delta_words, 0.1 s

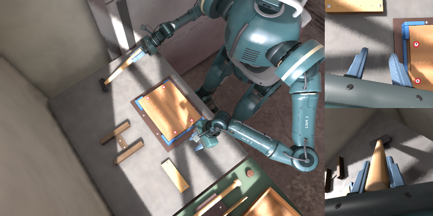R -195 1064 727, -80 40 -44, -28 40 87, 29. L 87 1079 286, -42 89 -16, -36 1 93, 41. Base. Camera 1185, -5 92 39, 100 5 0

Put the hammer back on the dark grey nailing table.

R right 5 down 6 near 4 tipaway 7 ccw 3 tipleft 4 close 29 L right 0 B500500500
